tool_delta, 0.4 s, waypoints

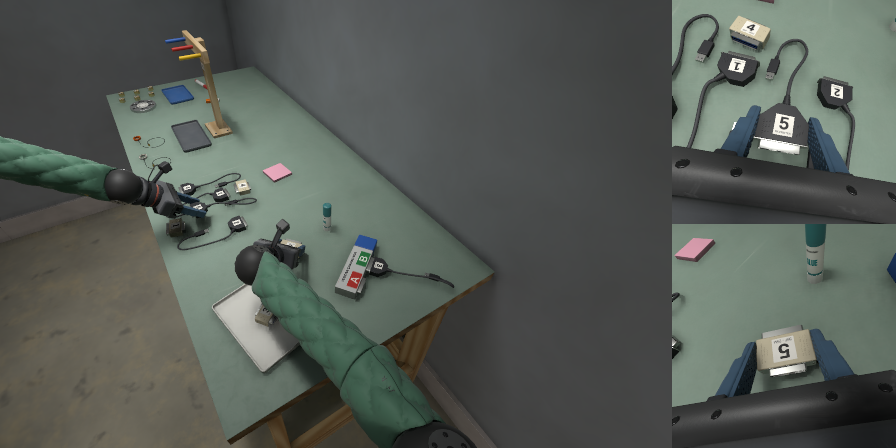R -112 713 625, 25 58 78, 95 0 -30, 59. L -398 693 757, 62 68 40, 54 -1 -84, 53. Camera 748, 1 71 71, 100 -2 0

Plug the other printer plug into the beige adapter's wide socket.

R523499489504499510490 L548511479494503486490
